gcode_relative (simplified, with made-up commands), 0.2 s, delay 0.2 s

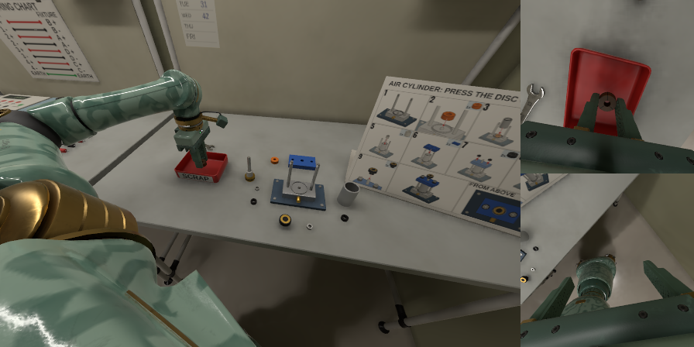R 464 -227 263, 0 0 -100, 0 -100 0, 110. L 374 476 45, -1 1 -100, -85 -53 0, 26. Base. Head 42 44. Camera 181 55 396, 54 48 -69, 67 -75 0

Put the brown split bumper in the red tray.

T2 G91 G1 X-0.3 Y-0.5 Z-6.4 A0.0 B0.0 C0.0 S0.0
